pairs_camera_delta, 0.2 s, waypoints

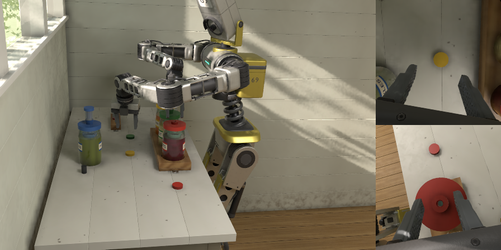R -52 -41 1646, 2 99 -17, -99 0 -13, 46. L -256 1 1721, -4 82 57, 100 7 -4, 64. Base. Camera 750, 5 -94 -34

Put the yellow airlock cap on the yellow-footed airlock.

R: position x=+0 y=+0 z=+0 | L: position x=+5 y=+43 z=+27 rotation rx=+0.3 ry=+0.0 rz=+0.0 | base forward=+0 left=+0 turn_left=+0.0
